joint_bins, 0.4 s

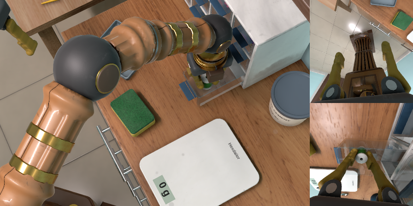R joints 113 9 -27 68 29 -49 -72, 539 -442 44, 0 0 -100, 55 -84 -1, 18. L joints 116 2 81 82 116 86 -102, 426 -64 254, 0 0 -100, 0 -100 0, 100. Torso joints 371. Camera 125 -504 999, 32 16 -93, 29 -95 -6

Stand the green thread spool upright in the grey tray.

134 126 127 132 127 126 128 3 128 128 128 128 128 128 128 255 128
